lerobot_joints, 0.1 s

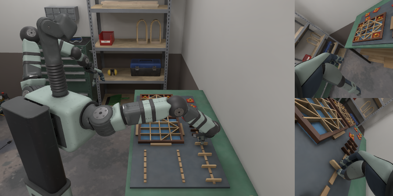R joints 112 50 -14 59 -40 -31 -57, 511 -520 32, 0 -1 -100, 87 50 0, 2, tips 13 31 104, 20 46 105, 5 46 105, -8 34 52. L joints 161 24 27 124 35 -4 -6, 483 183 253, 0 0 -100, -100 0 0, 81, tips 13 10 103, 18 -89 104, 3 -89 105, -11 -90 102. Torso joints 709. Base. Camera -457 -706 834, 76 43 -48, 49 -87 1
{"right_j1.pos": 112.1, "right_j2.pos": 50.0, "right_j3.pos": -13.9, "right_j4.pos": 59.3, "right_j5.pos": -39.6, "right_j6.pos": -31.0, "right_j7.pos": -56.6, "right_grip.pos": 3, "right_thumb_x.pos": 12.9, "right_thumb_y.pos": 31.3, "right_thumb_z.pos": 104.2, "right_index_x.pos": 19.7, "right_index_y.pos": 46.2, "right_index_z.pos": 105.4, "right_middle_x.pos": 5.1, "right_middle_y.pos": 46.5, "right_middle_z.pos": 105.2, "right_ring_x.pos": -8.2, "right_ring_y.pos": 33.6, "right_ring_z.pos": 51.8, "left_j1.pos": 161.2, "left_j2.pos": 23.6, "left_j3.pos": 27.0, "left_j4.pos": 123.6, "left_j5.pos": 35.4, "left_j6.pos": -4.4, "left_j7.pos": -6.0, "left_grip.pos": 100, "left_thumb_x.pos": 12.6, "left_thumb_y.pos": 10.3, "left_thumb_z.pos": 103.3, "left_index_x.pos": 17.8, "left_index_y.pos": -89.0, "left_index_z.pos": 104.3, "left_middle_x.pos": 3.4, "left_middle_y.pos": -89.5, "left_middle_z.pos": 105.3, "left_ring_x.pos": -10.6, "left_ring_y.pos": -90.1, "left_ring_z.pos": 102.1, "t1.pos": 708.5, "forward.pos": 0.0, "left.pos": 0.0, "turn_left.pos": 0.0}

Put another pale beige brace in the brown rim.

{"right_j1.pos": 115.5, "right_j2.pos": 49.5, "right_j3.pos": -16.3, "right_j4.pos": 61.2, "right_j5.pos": -39.5, "right_j6.pos": -31.2, "right_j7.pos": -56.5, "right_grip.pos": 0, "right_thumb_x.pos": 13.8, "right_thumb_y.pos": 38.4, "right_thumb_z.pos": 101.9, "right_index_x.pos": 18.9, "right_index_y.pos": 42.2, "right_index_z.pos": 104.1, "right_middle_x.pos": 4.9, "right_middle_y.pos": 43.6, "right_middle_z.pos": 104.0, "right_ring_x.pos": -8.2, "right_ring_y.pos": 33.6, "right_ring_z.pos": 49.8, "left_j1.pos": 161.3, "left_j2.pos": 23.7, "left_j3.pos": 27.0, "left_j4.pos": 123.7, "left_j5.pos": 35.4, "left_j6.pos": -4.3, "left_j7.pos": -6.0, "left_grip.pos": 100, "left_thumb_x.pos": 12.6, "left_thumb_y.pos": 10.3, "left_thumb_z.pos": 103.3, "left_index_x.pos": 17.8, "left_index_y.pos": -89.0, "left_index_z.pos": 104.3, "left_middle_x.pos": 3.4, "left_middle_y.pos": -89.5, "left_middle_z.pos": 105.3, "left_ring_x.pos": -10.6, "left_ring_y.pos": -90.1, "left_ring_z.pos": 102.1, "t1.pos": 708.6, "forward.pos": 0.0, "left.pos": 0.1, "turn_left.pos": 0.0}
